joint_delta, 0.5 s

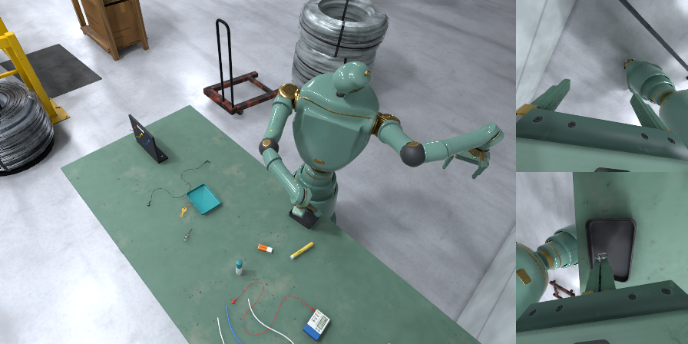R joints 84 0 -78 57 -131 123 108, 491 23 49, -37 10 -92, 92 -6 -38, 1. L joints 120 15 65 107 19 126 6, 187 580 301, 0 0 -100, 0 -100 0, 110. Torso joints 302. Base. Camera 1376 99 1305, -61 -22 -76, -40 92 6

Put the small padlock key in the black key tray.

R489497498492497487499499
